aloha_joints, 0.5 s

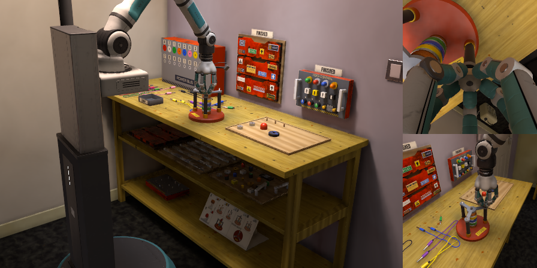R joints -10 35 107 0 38 -168, 568 90 166, 0 0 -100, -100 3 0, 22, tips 0 -18 147, 17 -5 146, 11 16 146, -11 16 147, -19 -6 146. Torso joints 837. Base. Camera -574 -1649 704, 51 79 -35, 84 -54 1
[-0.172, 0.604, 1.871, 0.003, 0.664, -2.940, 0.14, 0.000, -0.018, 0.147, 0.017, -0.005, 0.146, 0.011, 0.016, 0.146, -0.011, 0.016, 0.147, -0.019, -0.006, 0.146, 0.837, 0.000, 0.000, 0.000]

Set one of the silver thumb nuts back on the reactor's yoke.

[-0.174, 0.616, 1.870, 0.002, 0.654, -2.937, 0.05, 0.000, -0.007, 0.140, 0.003, -0.003, 0.138, -0.001, 0.005, 0.138, -0.001, 0.002, 0.138, -0.005, 0.002, 0.138, 0.837, 0.000, 0.000, 0.000]
